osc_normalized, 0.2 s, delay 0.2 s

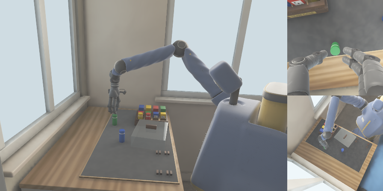R 823 77 130, 0 0 -100, -39 92 0, 44, tips 0 -34 177, 15 32 178, -15 32 178. Base. Camera -148 1041 672, 57 -77 -30, -79 -61 4

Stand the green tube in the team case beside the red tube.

[0.005, -0.003, -0.098, 0.000, 0.000, 0.000, 0.42, 0.000, 0.000, 0.000, 0.000, 0.000, 0.000, 0.000, 0.000, 0.000, 0.000, 0.000, 0.000]
